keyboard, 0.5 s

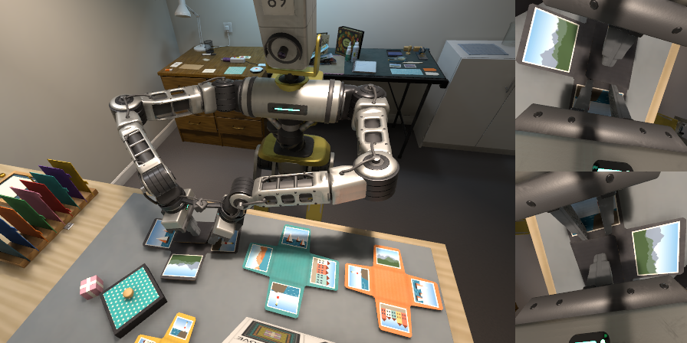R -220 598 408, 18 98 -1, -11 0 -99, 0. L -167 609 401, -50 86 5, 10 0 100, 30. Base. Camera 634, -5 68 73, 100 7 0

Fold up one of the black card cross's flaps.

R> d1 r15 w7
